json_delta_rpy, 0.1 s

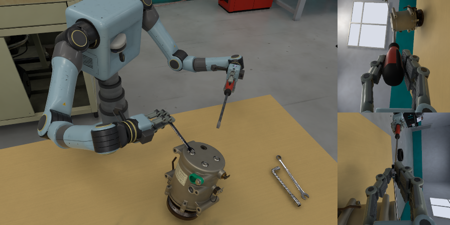R 549 -366 237, 31 91 -29, 24 22 95, 5. L 633 23 155, 17 -98 10, 2 -10 -99, 30. Camera 851 -938 824, -35 67 -65, 88 47 1

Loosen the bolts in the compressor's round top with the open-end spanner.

{"right": {"position": {"x": -3.6, "y": -0.4, "z": -2.2}, "rotation": {"roll": 0.2, "pitch": -0.9, "yaw": 0.6}, "grip": 0.00}, "left": {"grip": 0.01}}
